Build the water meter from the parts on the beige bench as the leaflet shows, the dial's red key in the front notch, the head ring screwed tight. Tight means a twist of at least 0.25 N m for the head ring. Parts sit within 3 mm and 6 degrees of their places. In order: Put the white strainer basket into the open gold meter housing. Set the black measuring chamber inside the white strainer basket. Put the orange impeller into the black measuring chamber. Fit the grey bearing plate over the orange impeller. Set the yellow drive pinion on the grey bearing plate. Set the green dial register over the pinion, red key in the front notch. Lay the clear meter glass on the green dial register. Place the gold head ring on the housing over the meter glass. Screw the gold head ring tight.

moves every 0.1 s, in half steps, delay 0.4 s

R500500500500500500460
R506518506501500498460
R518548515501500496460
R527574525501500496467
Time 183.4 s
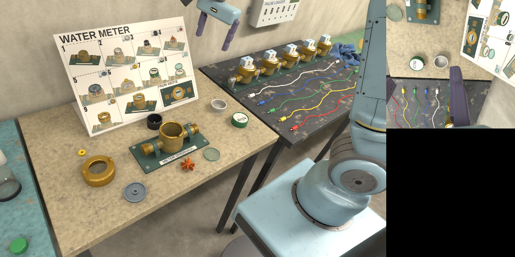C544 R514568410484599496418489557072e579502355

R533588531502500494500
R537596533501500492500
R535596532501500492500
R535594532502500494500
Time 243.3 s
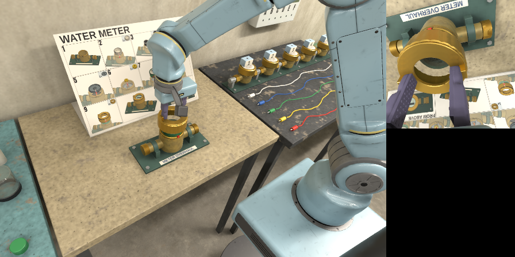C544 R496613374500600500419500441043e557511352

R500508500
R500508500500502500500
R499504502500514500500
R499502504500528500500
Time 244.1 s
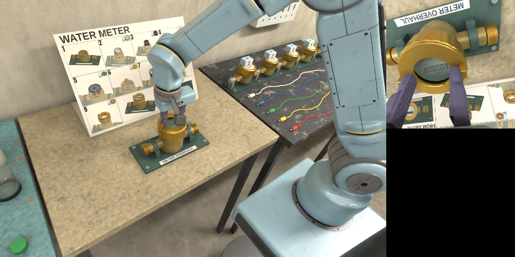C544 R496618374500600500416500446043e554513352

R500502506500536500500
R501502504500534500500
R501502503500520500500
hold
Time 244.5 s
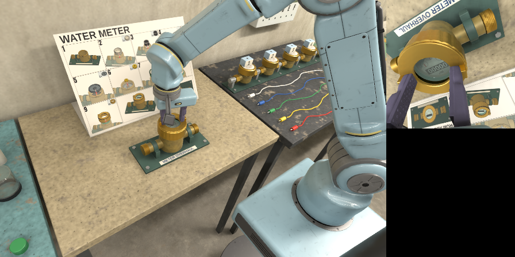C544 R495618375500600500405500470043e553513351

hold
R503502499500500500490
R503502499500500500490
R500502500500500500490
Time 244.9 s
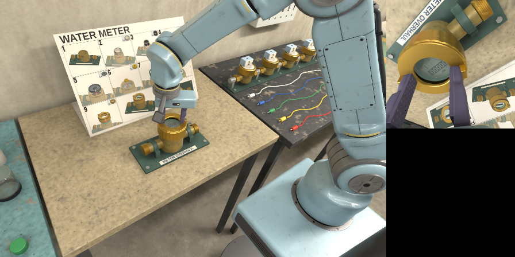C544 R495618376500600500401500489043e552514350

R500500500500500500497
R499500502500500500467
R503496510
R507494522
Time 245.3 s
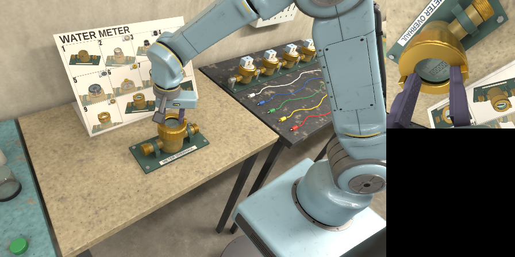C544 R496618376500600500401500489033e552514350

R508496531
R508500537
R519500537
R532500530
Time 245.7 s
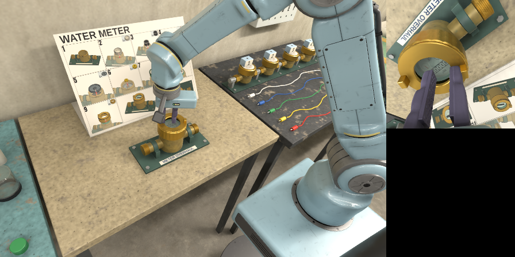C544 R496618378500600500401500489005e553514351

R547500512
R554500492
R549500469
R535500451
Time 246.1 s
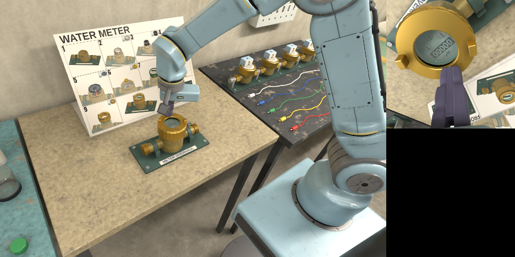C544 R499617385500600500401500489000e555513354

R513500441
R495500437
R475500444
R459500455
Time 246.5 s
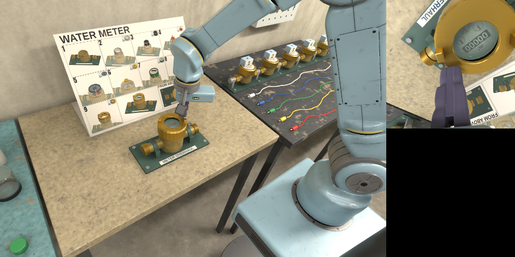C544 R510617382500600500401500489000e561509351

R444502473
R438500490
R440500513
R448500532
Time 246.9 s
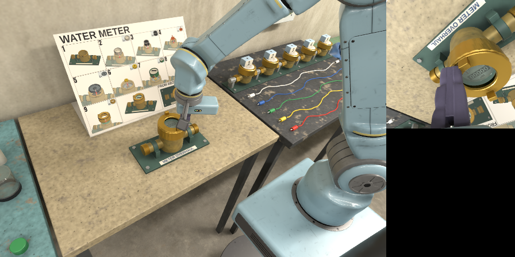C544 R507617370500600501401500489000e560509346

R463502550
R480502561
R503500563
R521500559
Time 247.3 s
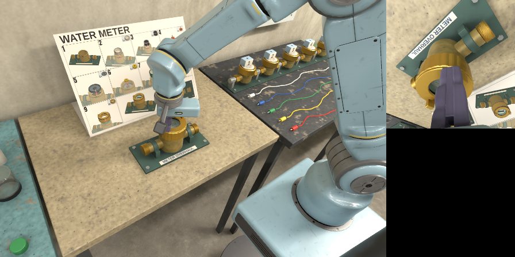C544 R495617369500600500401500489000e552514347

R539500546
R552500532
R562500510
R563500491
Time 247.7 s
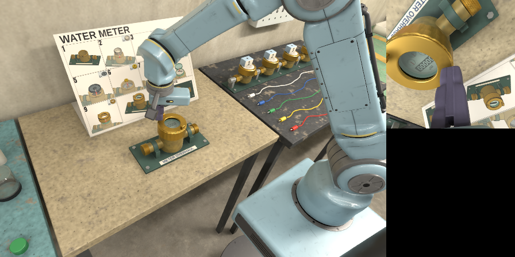C544 R492618382500600500401500489000e550516354

R551500470
R538502452
R521502442
R503500437
